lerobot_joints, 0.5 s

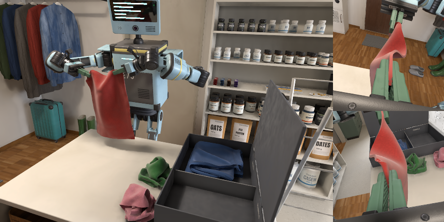R joints 87 51 -67 102 -44 51 -53, 462 -89 1225, 3 95 -31, 100 -2 2, 4. L joints 92 47 -65 97 -46 57 -47, 473 83 1257, 0 -93 -36, -100 0 1, 3. Torso joints 510. Base. Camera 1453 667 1467, -90 -28 -35, -31 95 4
{"right_j1.pos": 87.3, "right_j2.pos": 50.8, "right_j3.pos": -67.1, "right_j4.pos": 102.2, "right_j5.pos": -44.0, "right_j6.pos": 50.8, "right_j7.pos": -53.0, "right_grip.pos": 4, "left_j1.pos": 91.6, "left_j2.pos": 46.6, "left_j3.pos": -65.3, "left_j4.pos": 96.9, "left_j5.pos": -46.0, "left_j6.pos": 57.4, "left_j7.pos": -47.3, "left_grip.pos": 3, "t1.pos": 509.9, "forward.pos": 0.0, "left.pos": 0.0, "turn_left.pos": 0.0}

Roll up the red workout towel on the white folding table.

{"right_j1.pos": 71.6, "right_j2.pos": 50.1, "right_j3.pos": -59.4, "right_j4.pos": 103.7, "right_j5.pos": -35.2, "right_j6.pos": 43.6, "right_j7.pos": -67.8, "right_grip.pos": 0, "left_j1.pos": 106.4, "left_j2.pos": 40.8, "left_j3.pos": -72.0, "left_j4.pos": 93.6, "left_j5.pos": -54.8, "left_j6.pos": 69.6, "left_j7.pos": -34.1, "left_grip.pos": 1, "t1.pos": 509.9, "forward.pos": 0.0, "left.pos": -0.1, "turn_left.pos": 0.0}
